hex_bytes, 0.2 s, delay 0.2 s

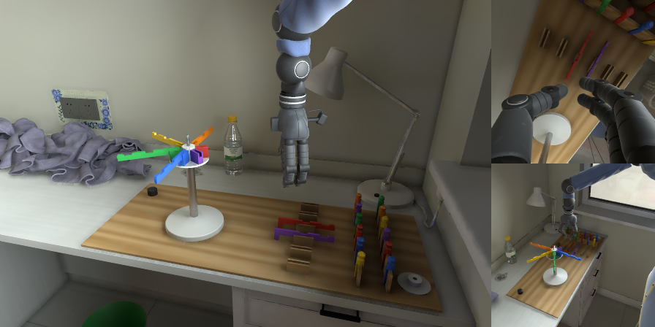R 106 384 771, 1 100 0, 15 0 -99, 16, tips 0 -20 176, 15 18 178, -15 18 178. Base. Camera 558, -1 41 91, 100 1 0

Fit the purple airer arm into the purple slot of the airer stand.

96B9119A07EA7F49B6E4D800800800800800800800800800800800800
